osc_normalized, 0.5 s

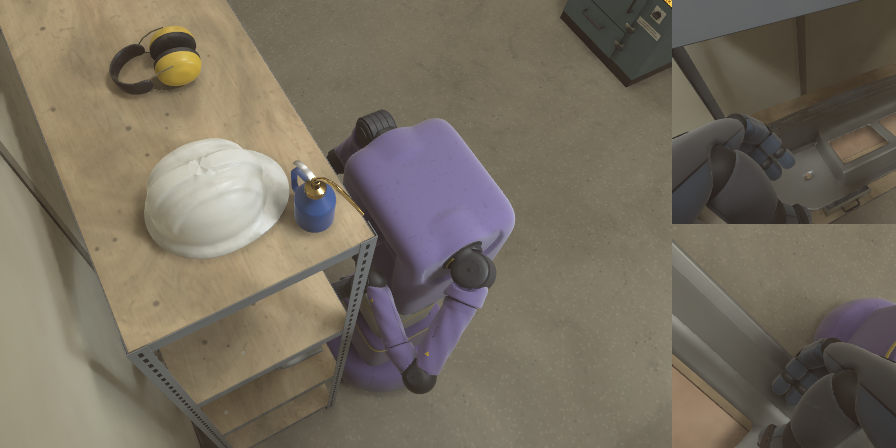R 378 -416 700, 76 4 -65, -65 0 -76, 30, tips 17 17 106, 26 63 106, 7 63 106. L 300 18 1041, -19 -45 -87, -98 2 21, 36, tips 17 -14 106, 26 -66 107, 7 -66 107. Camera 702 576 2762, -26 -38 -89, -88 48 5

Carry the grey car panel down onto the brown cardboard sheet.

[0.117, -0.003, 0.002, 0.000, 0.000, 0.000, 0.27, 0.000, 0.000, 0.000, 0.000, 0.000, 0.000, 0.000, 0.000, 0.000, 0.002, 0.000, -0.001, 0.000, 0.000, 0.000, 0.13, 0.000, 0.000, 0.000, 0.000, 0.000, 0.000, 0.000, 0.000, 0.000]
